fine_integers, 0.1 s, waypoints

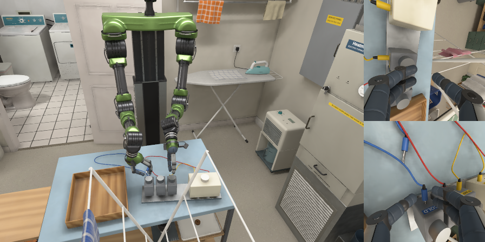R 650 -134 945, 8 47 -88, 13 87 48, 26, tips 0 -22 145, 12 21 147, -12 21 146. L 749 -7 1035, 51 -6 -86, 86 -6 51, 26, tips 0 22 145, 12 -21 147, -12 -21 146. Base. Camera 1575 -203 1889, -80 23 -55, 25 97 4
65028,-13380,94507,2332,29945,7640,2603,0,-2195,14546,1151,2122,14663,-1151,2114,14647,74854,-696,103512,19754,18292,4750,2606,0,2222,14530,1152,-2093,14668,-1151,-2095,14648,0,0,0

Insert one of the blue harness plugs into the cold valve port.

65065,-13442,94493,2256,29848,7585,2616,0,-2131,14547,1151,2179,14627,-1151,2113,14642,75228,-668,102359,19983,17132,5288,2629,0,2285,14583,1151,-2167,14683,-1152,-2133,14679,-2,-26,0
